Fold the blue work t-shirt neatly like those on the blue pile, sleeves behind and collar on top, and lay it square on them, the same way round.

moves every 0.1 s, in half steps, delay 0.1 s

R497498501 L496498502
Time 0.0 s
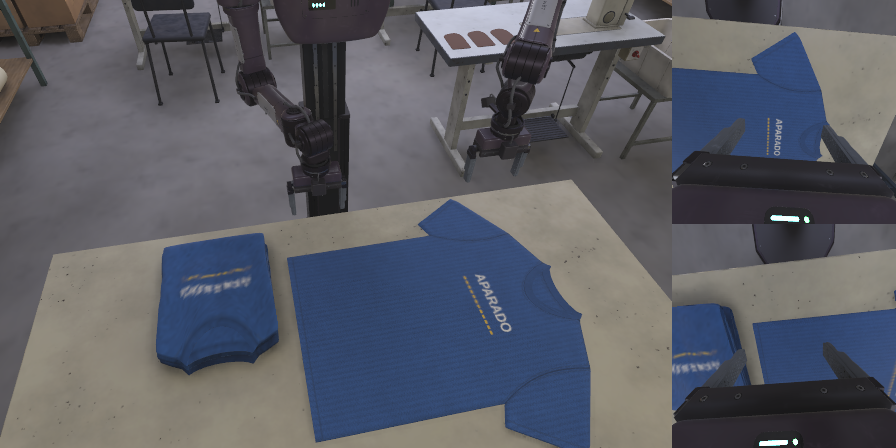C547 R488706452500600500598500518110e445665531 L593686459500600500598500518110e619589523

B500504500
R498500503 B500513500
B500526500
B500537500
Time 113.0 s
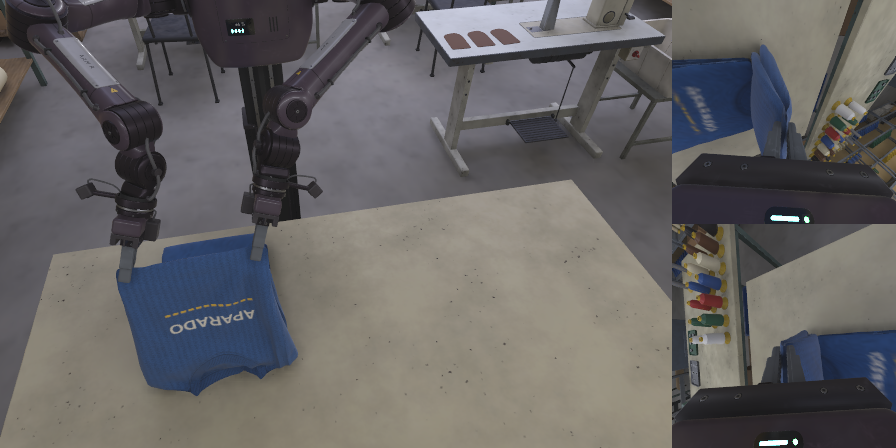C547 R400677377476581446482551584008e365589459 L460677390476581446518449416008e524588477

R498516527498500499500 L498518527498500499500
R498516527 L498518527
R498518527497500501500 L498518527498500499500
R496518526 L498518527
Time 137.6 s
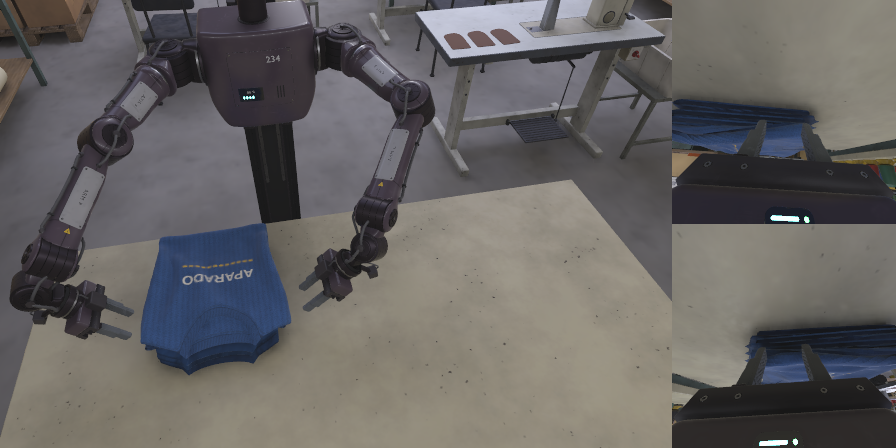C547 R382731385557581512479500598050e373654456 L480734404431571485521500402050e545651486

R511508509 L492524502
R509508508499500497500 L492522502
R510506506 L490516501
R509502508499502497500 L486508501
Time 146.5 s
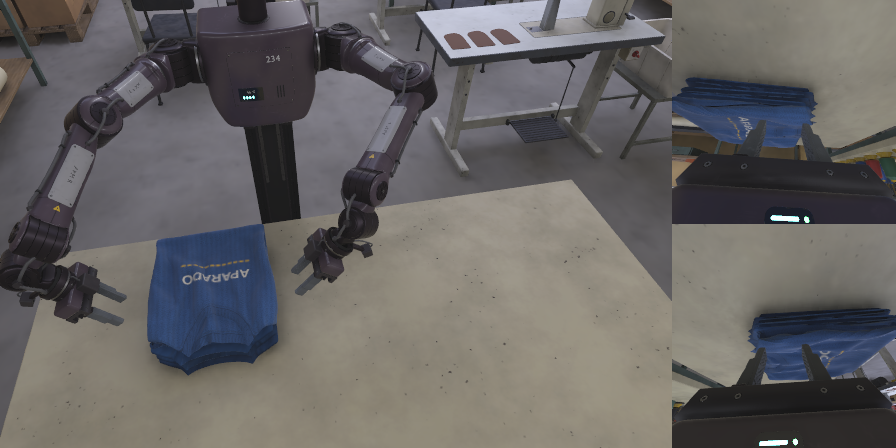C547 R383716385553584512479500598050e371641456 L477716404437577487521500402050e544639486

R487476525497500505500 L518476529501500494500
R484474530498500508520 L518474532501500494520
R481472533499500509500 L522472534501500491500
R478470533499500509509 L524470538502500489510
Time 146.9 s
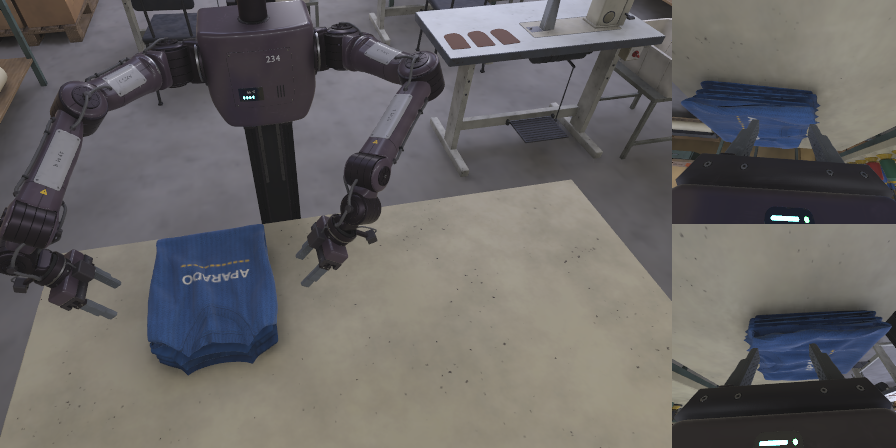C547 R379712389550586510479501598071e365635459 L480712408440579487521500402070e548634489

R478468536498500508500 L526468539503500490500
R477466538498500508510 L525466540503500490509e511466521
R475464538499500509500 L525466543502500489500
R476466537499500509508 L527466541502500489509
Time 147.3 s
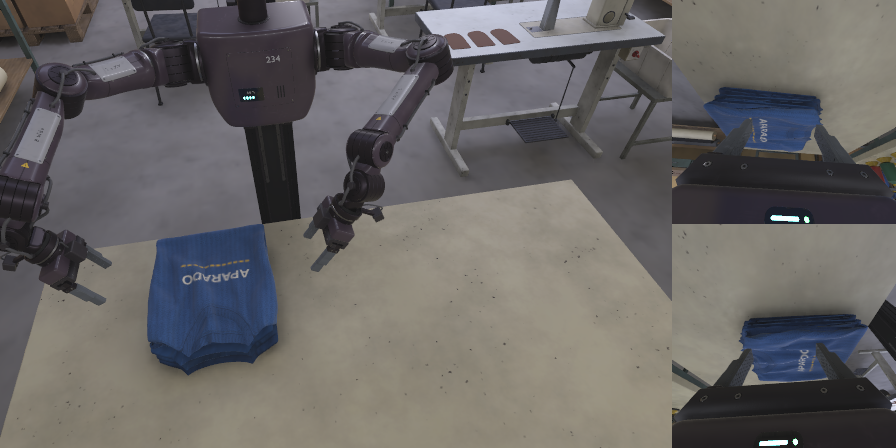C547 R373704396544590509479501598090e355628466 L485704418448584488521500402089e553628494

R478468536499500509500 L526468539503502490500
R479468534499500509507 L524470538503502490507
R480470530499500509500 L522472537503500490500
R482474526499500509505 L521474531502500492505
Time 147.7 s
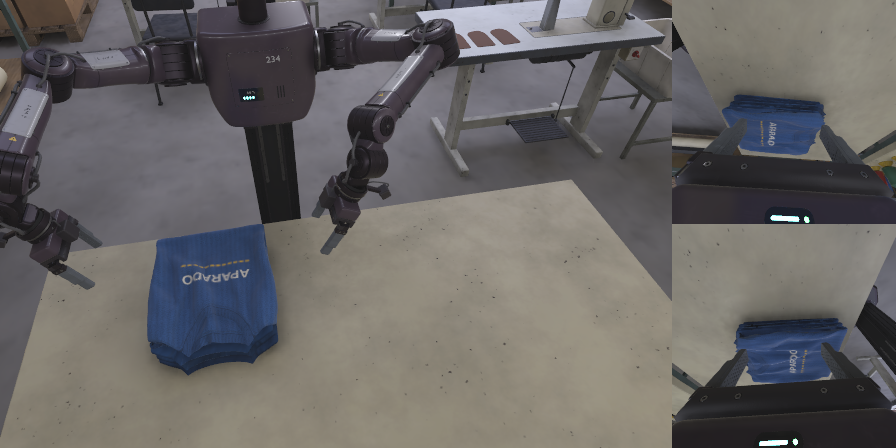C547 R368697403538592508479500598105e347623473 L491697426454588490521500402105e556621500

R486478524499500506500 L517478526501500494500
R489482522500500504500 L514482523501500494500
R495488513 L508488514
hold
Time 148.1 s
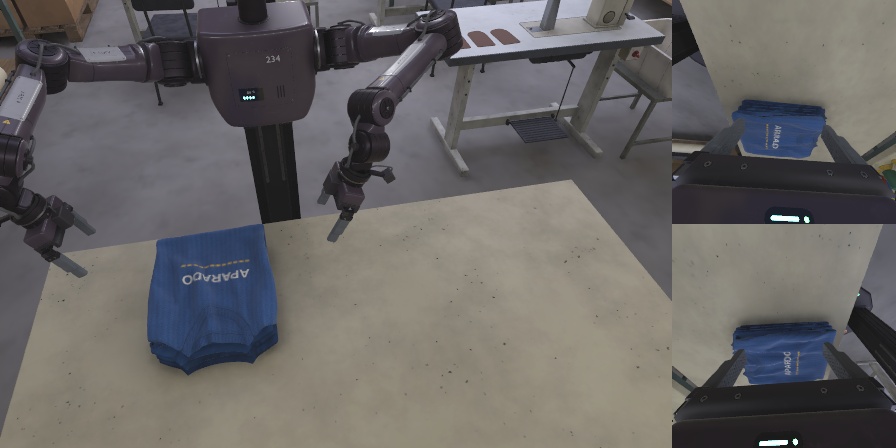C547 R364693408534594507479500598110e343621478 L494693431459591491521500402110e558618505

hold
hold
L502500504
hold
